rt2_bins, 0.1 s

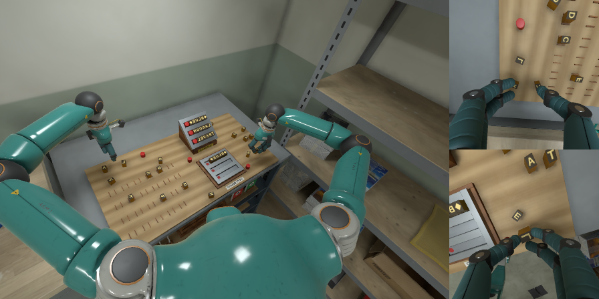R 504 -261 942, 6 2 -100, 13 -99 -1, 11, tips 0 -14 145, 12 19 147, -12 9 145. L 530 354 982, 0 0 -100, -90 -44 0, 35, tips 0 29 145, 12 -23 146, -12 -23 146. Base. Camera -64 138 1657, 61 -26 -75, -24 -96 14

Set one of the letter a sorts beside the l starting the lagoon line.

0 128 140 128 133 129 91 254 128 128 128 128 128 128 128 128 128 129 136 123 129 128 131 190 128 130 129 128 127 129 128 127 129 128 128 128
